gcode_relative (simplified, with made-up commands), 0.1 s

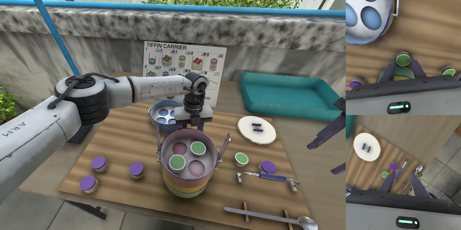R 363 -341 224, 1 0 -100, -94 -34 -1, 55. L 488 -29 35, -20 -5 -98, 24 -97 0, 46. Base. Camera 150 9 548, 69 8 -72, 11 -99 0

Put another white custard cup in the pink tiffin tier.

T2 G91 G1 X1.0 Y0.1 Z13.0 A0.0 B0.0 C0.0 S41.8
